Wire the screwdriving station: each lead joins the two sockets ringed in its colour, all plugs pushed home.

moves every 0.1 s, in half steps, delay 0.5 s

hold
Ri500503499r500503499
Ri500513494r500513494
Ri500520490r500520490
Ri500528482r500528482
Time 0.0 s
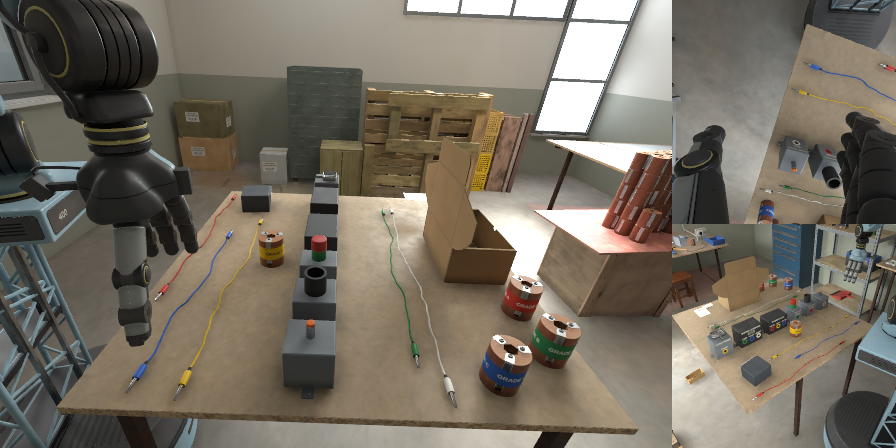C527 R446569338500600500475500597152t500408676i530590678m500590678r470590678e357436378

Ri500522485r500522485
Ri500515489r500515489
Ri500508494r500508494
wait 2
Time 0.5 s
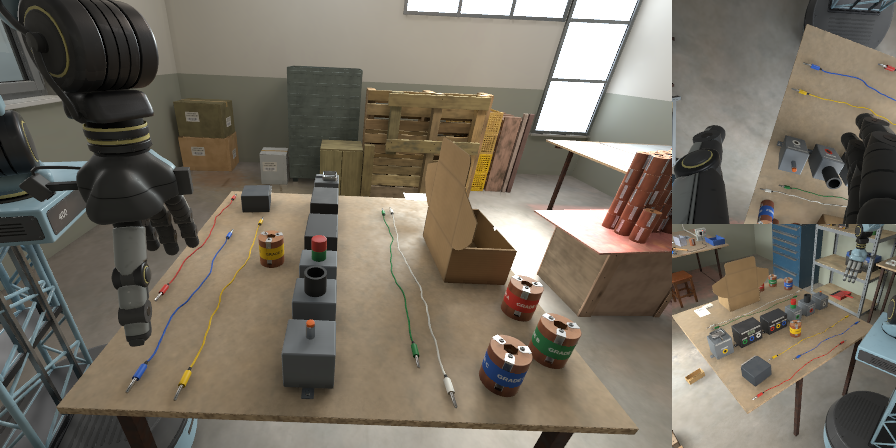C527 R446569338500600500475500597152t500408676i530609669m500590678r470609669e357436378

B495500500
B482500500
B466500500
B456500501
B455500501
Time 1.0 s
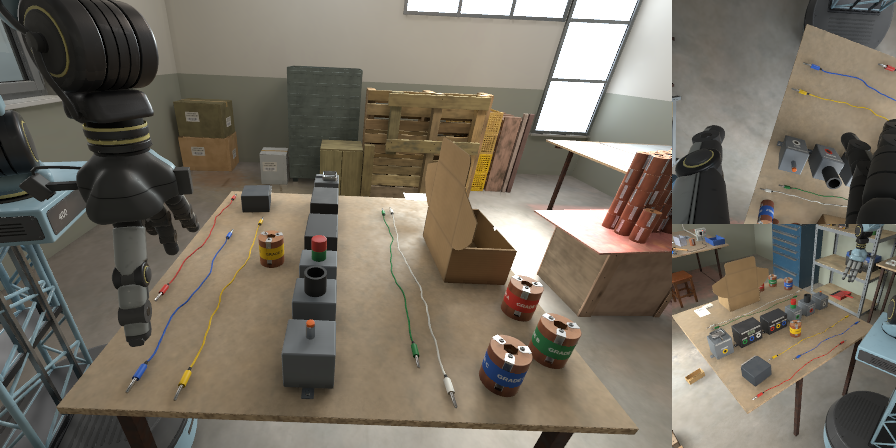C527 R446569338500600500475500597152t500407676i530624658m500590678r470624658e357436378

B463500500
B479500500
hold
hold
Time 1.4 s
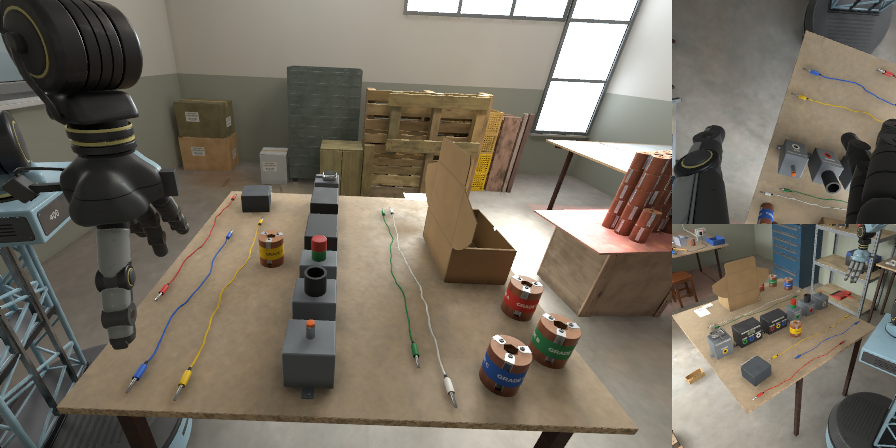C527 R437569336500600500475500597152t500407676i530623658m500590678r470623658e346436375

hold
hold
R500500503t500502500m500498500
R502502506t500505500m500495500
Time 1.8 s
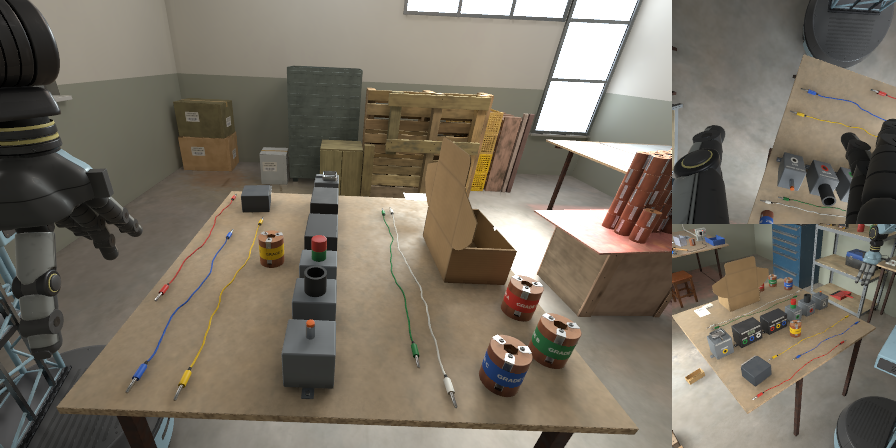C527 R424569333501600500475500597152t500407676i530623658m500590678r470623658e336436372

R501502507t500509500m500492500
R500504516t500510500m500490500
R502512540500496500500t500510499m500490499
R503522570500492500500t500509499m500489499
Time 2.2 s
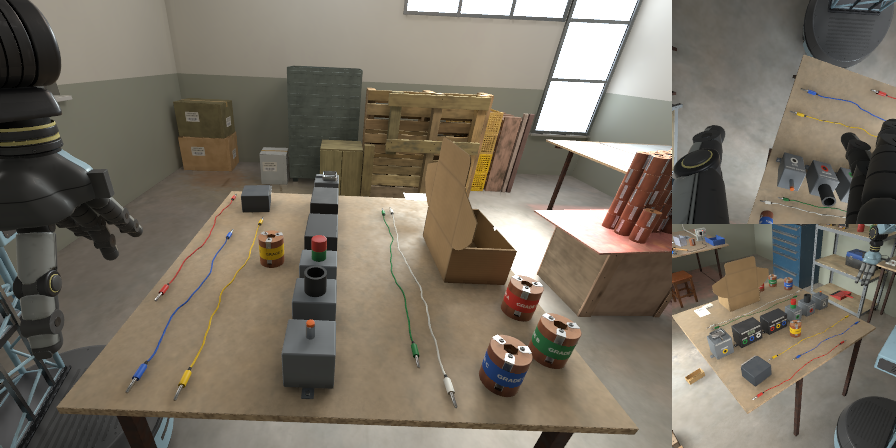C527 R425569333500600500475500597152t500407676i530623658m500590678r470623658e336436372

R506530596500488500500t500507500m500490500
R508536613500482500500t500506500m500489500
R507538619500478500500t500506500m500489500
R507538621500476500500t500507500m500488500
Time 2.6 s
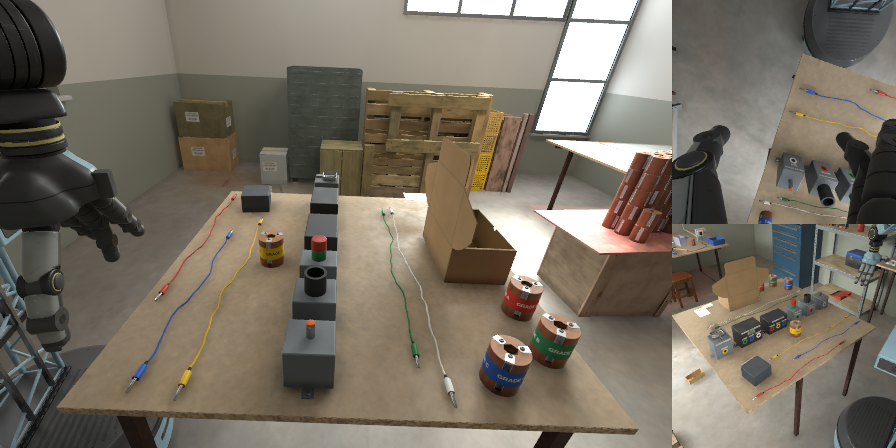C527 R425570336500600500475500597139t500417676i530623658m500580679r470623658e336436374

R508536620500476500500t500508500m500489500
R507536619502476499500t500508500m500488500
R507538619503474500500t500509500m500488500
R507538619501472502500t500509500m500488495
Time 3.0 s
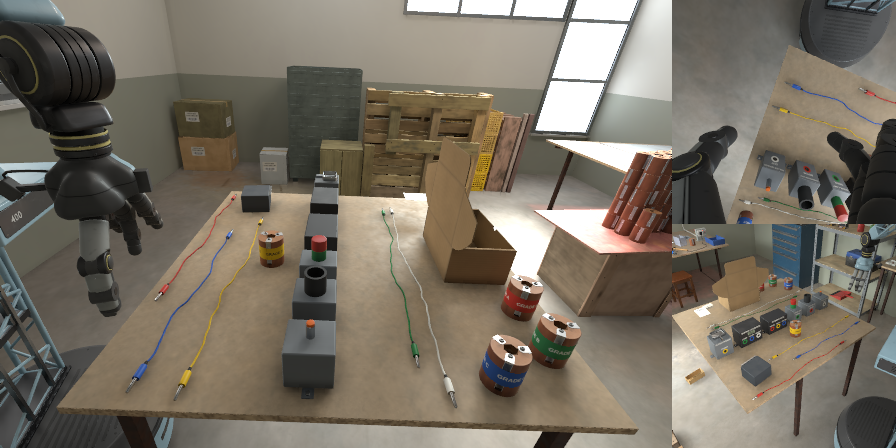C527 R426577357500600500465500594118t500426676i530623658m500567678r470623658e339435380

R508538620500470500500t500509500m500488490
R507538621502470499500t500509499m500489485
R505536620502470499500t500510500m500490487
R509538617503470500500t500509499m500490491
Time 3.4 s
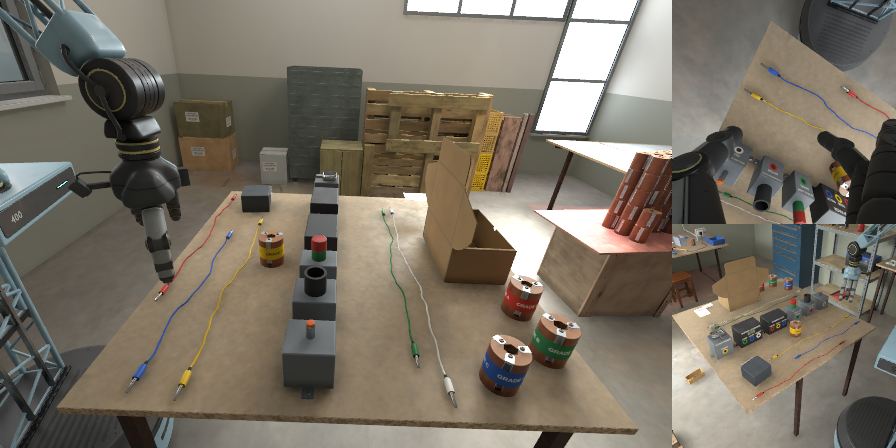C527 R428584382500600500449500586096t500434676i530623658m500553678r470623658e344436385

R510538619501470502500t500510495m500490496
R508538620500470500500t500511490m500491499
R508536620502470499500t500511486m500495500
R507536619502470499500t500511486m500495500
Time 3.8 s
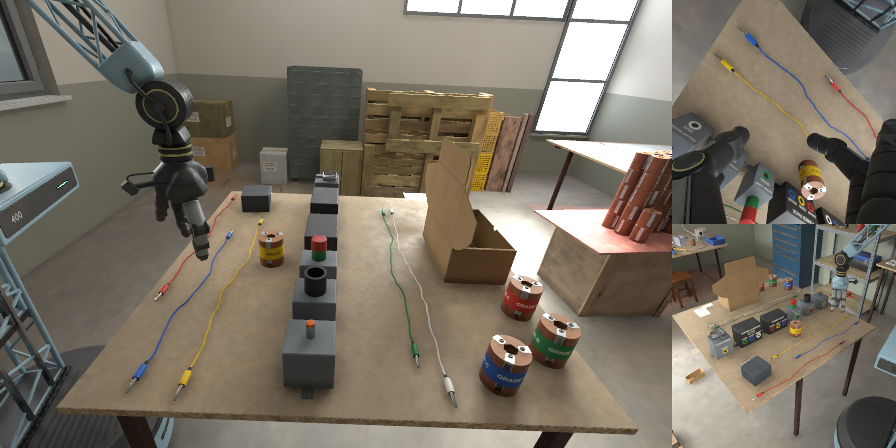C527 R429593408500600500431500573071t500443676i530623658m500537666r470623658e354439390

R506538617502470499500t500510490m500497500
R507538619502470499500t500508495
R507538619502470499500t500507499
R508538620500472500500t500506501
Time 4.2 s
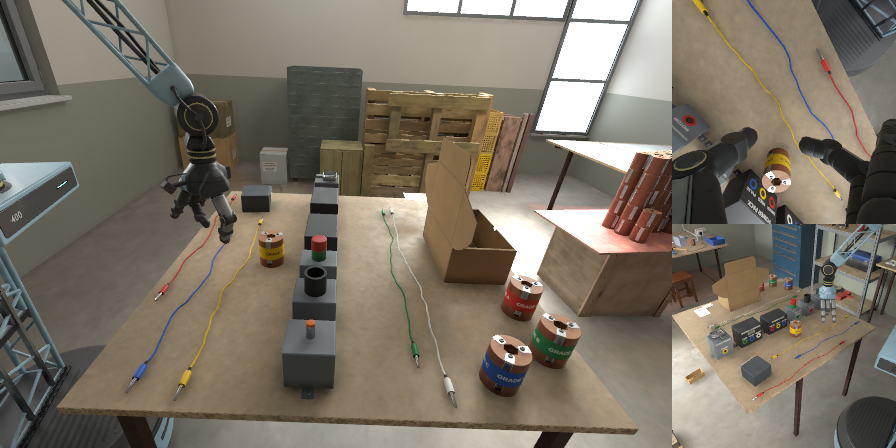C527 R430601433500600500417500556047t500456670i530623658m500526660r470623658e366444398

R507538621500472500500t500506501
R508536620502474499500t500503499i500501499m500496498r500501499
R507536619502476499500t500501500m500500499
R507538619502476499500m500499500
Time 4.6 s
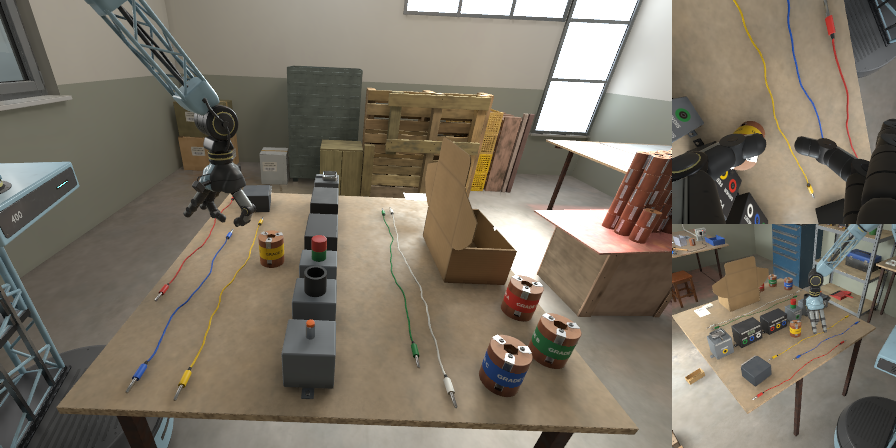C527 R432609458500600500407500536031t500468657i530623658m500523660r470623658e378452409

R507538619502478499500t500503499i500499500m500495499r500499500
R507538616502480499500t500502500i500503497m500501501r500503497
R507538606502484499500
R506540589502490499500i500505496r500505496
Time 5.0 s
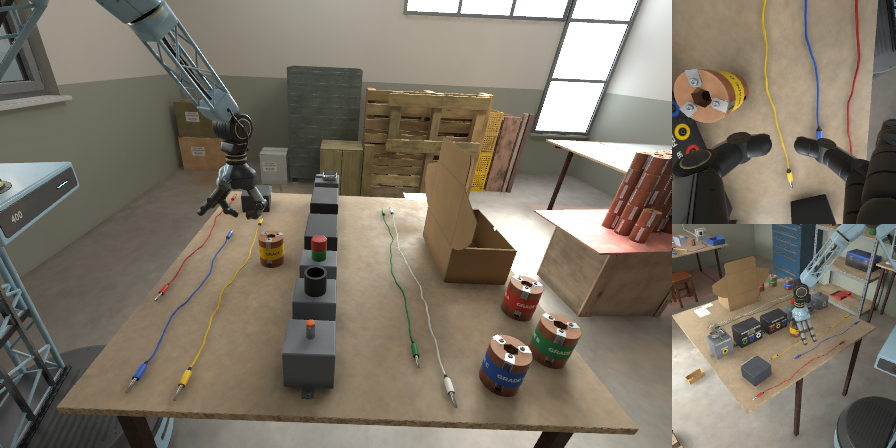C527 R433617484500600500401500517024t500474658i530623658m500521659r470623658e389462423

R502534553i500505496r500505496
R501524520502498499500i500503497r500503497
R501512502i500501499r500501499
R500506497i500501499r500501499
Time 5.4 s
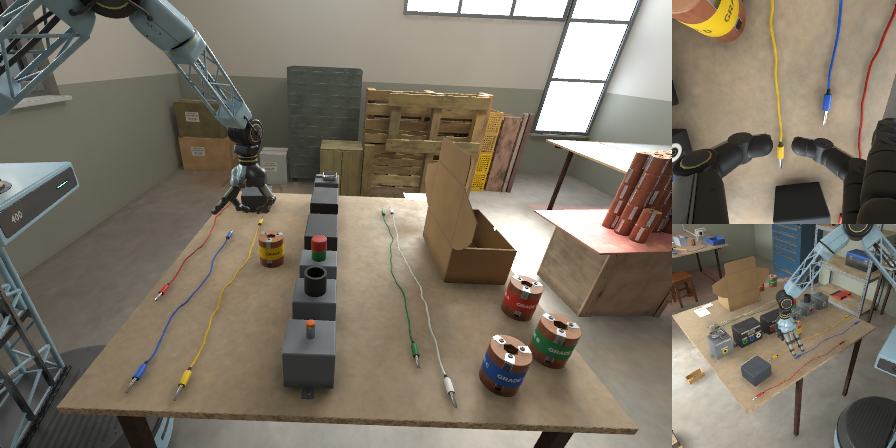C527 R434625509499600500400499501021t500475657i530620661m500519659r470620661e397475439

hold
hold
hold
R501518504500502500500
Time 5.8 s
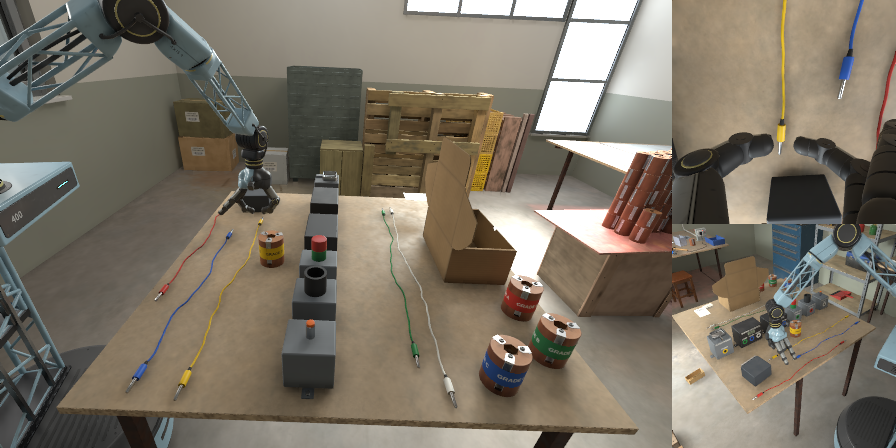C527 R435632518500600500400500498023t500475658i530623658m500522660r470623658e399481444

R500536510500504500500
R501546514500506500500
R502540512
R501534507
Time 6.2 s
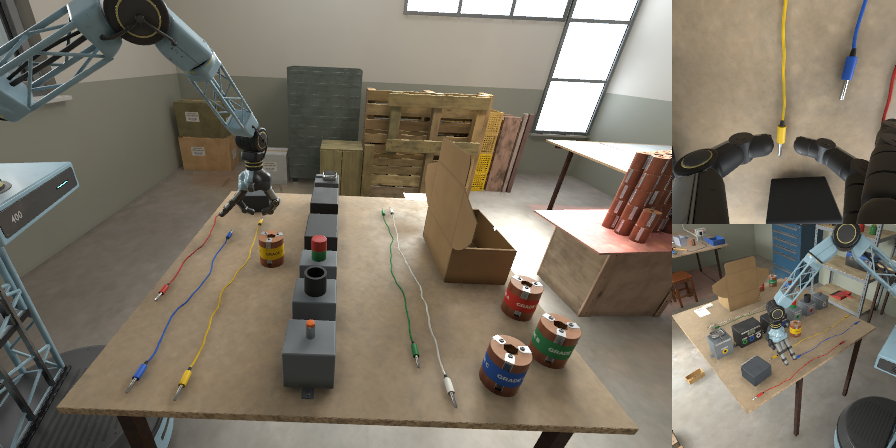C527 R435632518500600500400500498023t500475658i530623659m500522660r470623659e399481444

R500528503
R500516500
hold
hold
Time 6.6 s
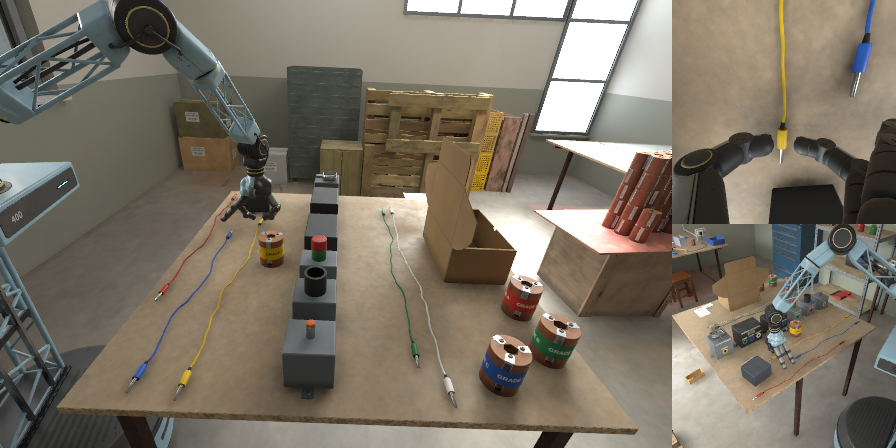C527 R435640521500600500400500501023t500475658i530623659m500522660r470623659e401486449

R500502500500502500500
R500506500m500501501
R500508500
R500500500
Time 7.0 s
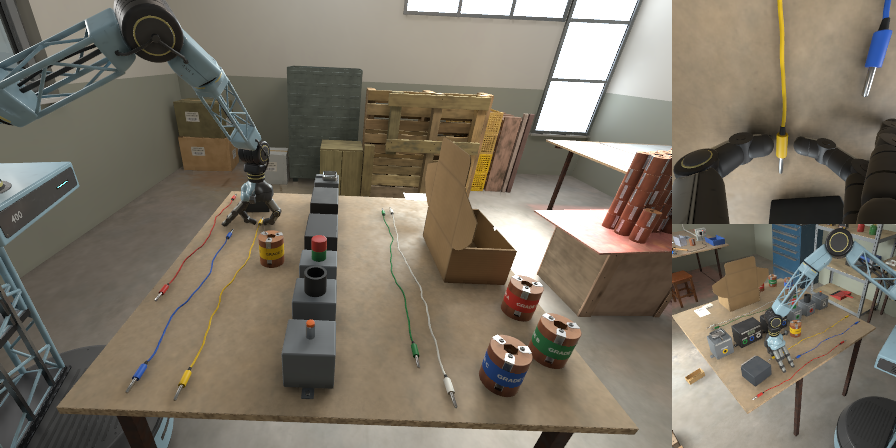C527 R435644521500600500400500501023t500475658i530623659m500522660r470623659e402489450

Rt500499501
Rm500501501
hold
hold
hold
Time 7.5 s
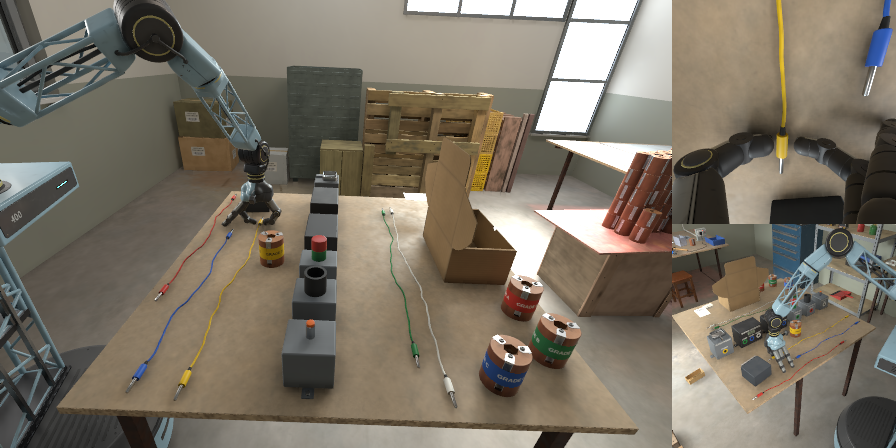C527 R435644521500600500400500502023t500476657i530623659m500522659r470623659e402489450

R501504494499498498500t500502500m500499500
R500506490t500505500m500495500
R500506490
hold
Rt500503501m500496501
Rm500496501
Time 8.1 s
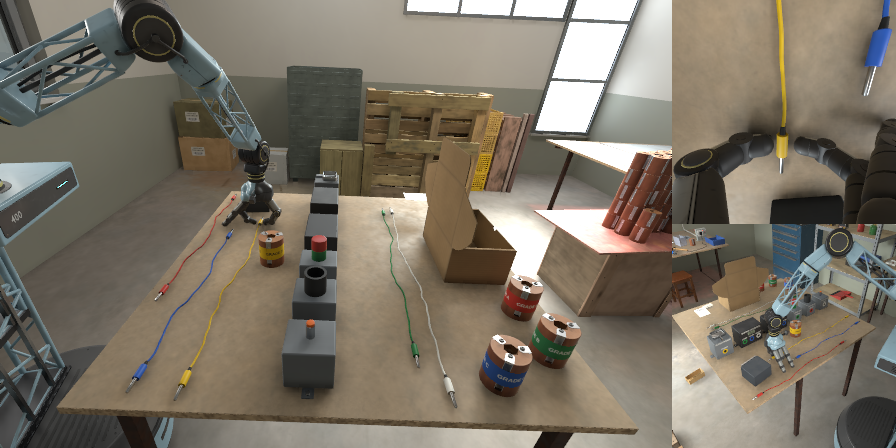C527 R435644521500600500400500501023t500476658i530623659m500522660r470623659e402488450

Rt500503501m500496501
Rt500504500m500496500
Rt500502498i500501499m500495497r500501499
Rt500510494i500498502m500483490r500498502
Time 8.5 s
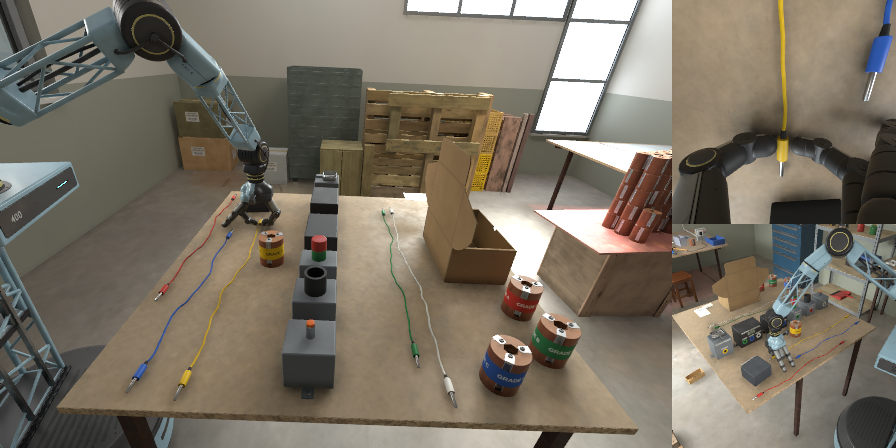C527 R435644520501600500400501501014t500480657i530623658m500517659r470623658e402488450

Rt500516489i500494505m500473481r500494505
Rt500518488i500491507m500471479r500491508
R499498498t500519488i500490508m500471480r500490508
R502476499500502497500t500519489i500492506
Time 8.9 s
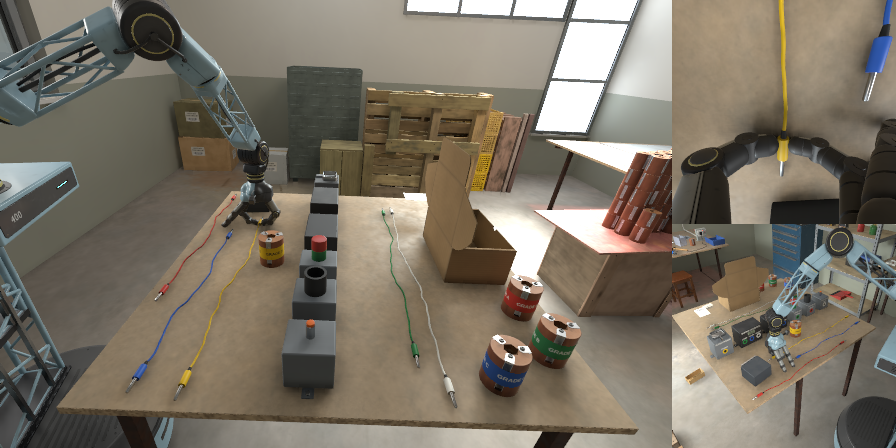C527 R435644520501600500400501501009t500482658i530623658m500515660r470623658e402488450

R504450502500508497500i500492506r500490508
R501414502499524498500i500492505r500494504
R504390505500542500500i500492505
R513388525501554502500i500492505
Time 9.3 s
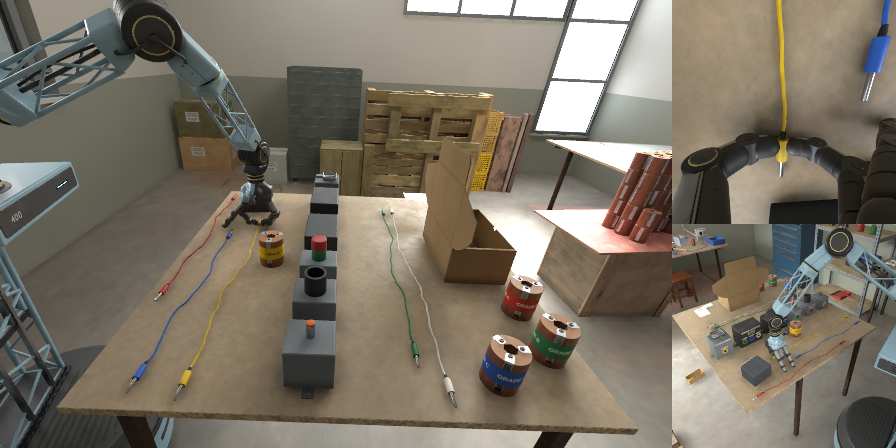C527 R435644520499600500400499501006t500483656i530619662m500512658r470619662e402489449

R526404551501560504500i500492505r500496502
R539438579501562504500i500493504r500495503
R548468596501564504500
R550490601503566503500r500495503
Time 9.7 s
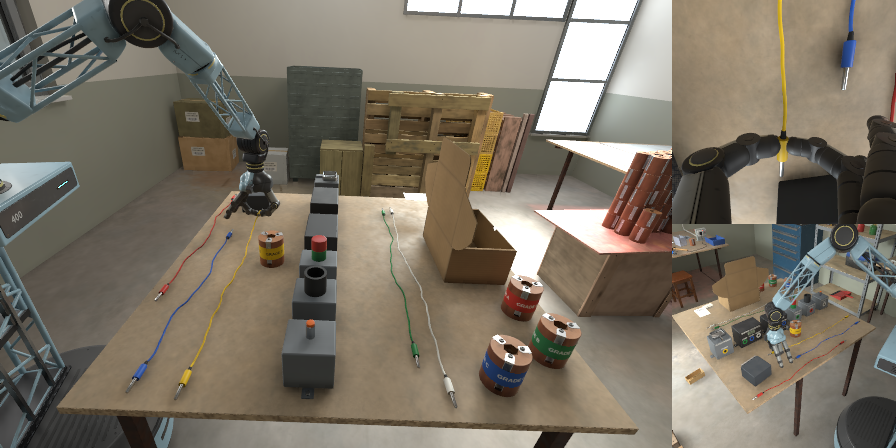C527 R435628520500600500402500518005t500484657i530609669m500512659r470608670e396478447

R551500600504566502500i500497501
R550510599504564502500
R550522601506564501500
R547546598506562501500i500497501
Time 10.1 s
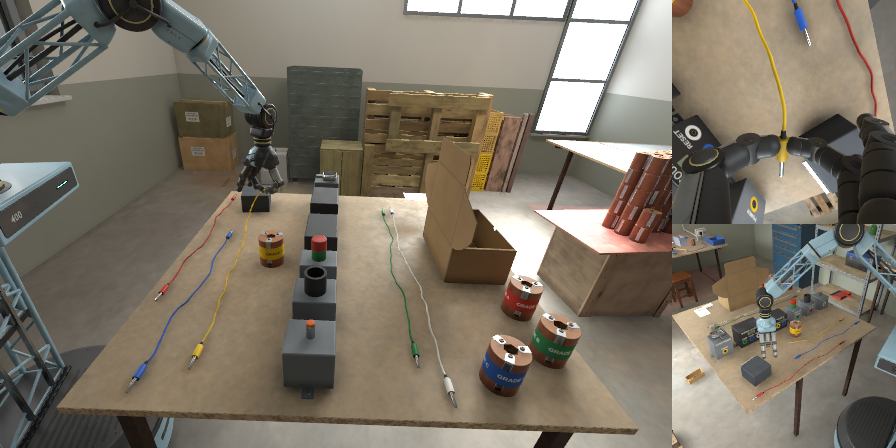C527 R443613535497600502420497559005t500484657i530600674m500512659r470604672e393477455

R544566591504560499500
R541584575506554498500
R537586560505544496500
R532564536503526497500
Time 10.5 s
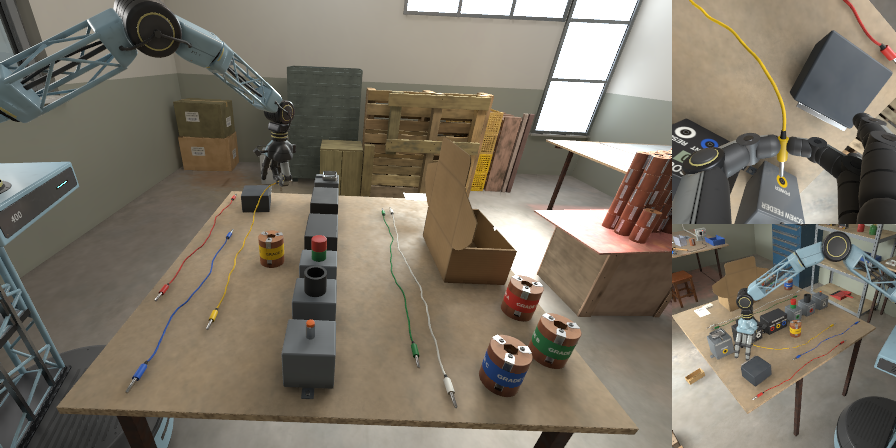C527 R453615556496600505457494590005t500484657i530597675m500512659r470601674e394492471

R524538517503510497500
R517518504
R508506501
hold
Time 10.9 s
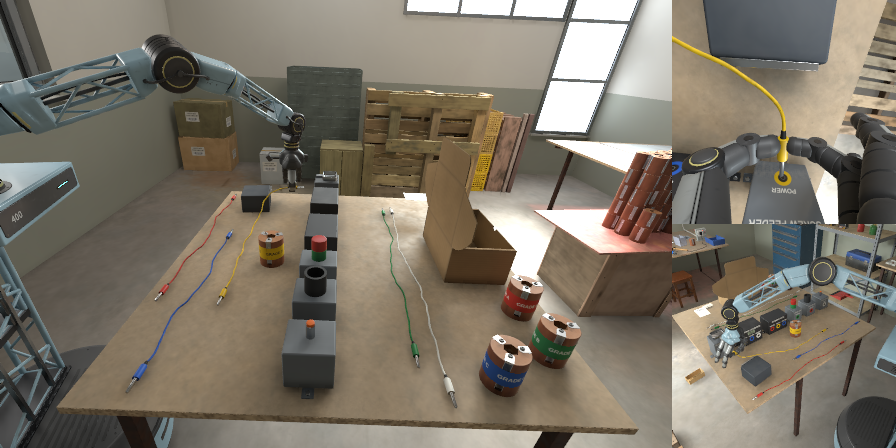C527 R461630573498600508495491599005t500484657i530595676m500512659r470601674e395514486

R502502499
hold
hold
hold
